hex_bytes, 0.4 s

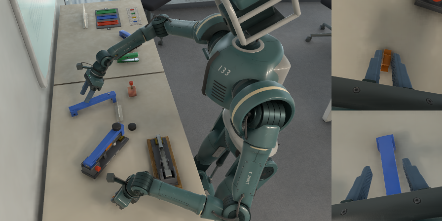R -378 975 1127, -51 82 -27, -47 0 88, 55. L -180 1032 627, -51 82 27, 46 -1 89, 19. Base. Camera 1860, 0 69 73, 100 0 0

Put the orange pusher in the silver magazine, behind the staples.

80080080080080080080D80E8117E3800800800FED800800800
